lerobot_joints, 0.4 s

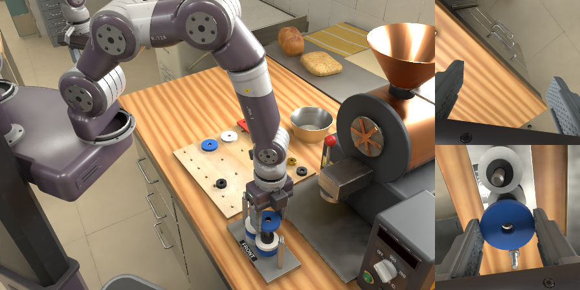R joints 79 39 29 96 0 16 46, 130 -549 143, 0 1 -100, 82 -58 -1, 57. L joints -18 5 22 121 0 31 18, 335 100 316, 0 0 -100, 0 100 0, 94. Torso joints 931. Base. Camera -425 -744 847, 68 38 -63, 44 -89 -7
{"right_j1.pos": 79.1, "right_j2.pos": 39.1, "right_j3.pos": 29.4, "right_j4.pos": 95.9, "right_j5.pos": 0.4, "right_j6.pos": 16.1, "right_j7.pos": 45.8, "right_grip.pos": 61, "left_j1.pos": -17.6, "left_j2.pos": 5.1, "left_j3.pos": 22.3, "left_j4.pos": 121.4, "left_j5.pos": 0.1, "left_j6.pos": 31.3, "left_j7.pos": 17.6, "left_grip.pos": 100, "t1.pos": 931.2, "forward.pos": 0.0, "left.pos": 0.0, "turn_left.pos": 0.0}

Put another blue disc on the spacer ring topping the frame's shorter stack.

{"right_j1.pos": 79.1, "right_j2.pos": 45.2, "right_j3.pos": 30.8, "right_j4.pos": 91.8, "right_j5.pos": 0.6, "right_j6.pos": 12.6, "right_j7.pos": 45.7, "right_grip.pos": 50, "left_j1.pos": -17.7, "left_j2.pos": 5.1, "left_j3.pos": 22.3, "left_j4.pos": 121.4, "left_j5.pos": 0.0, "left_j6.pos": 31.3, "left_j7.pos": 17.6, "left_grip.pos": 100, "t1.pos": 931.3, "forward.pos": 0.0, "left.pos": 0.0, "turn_left.pos": 0.0}
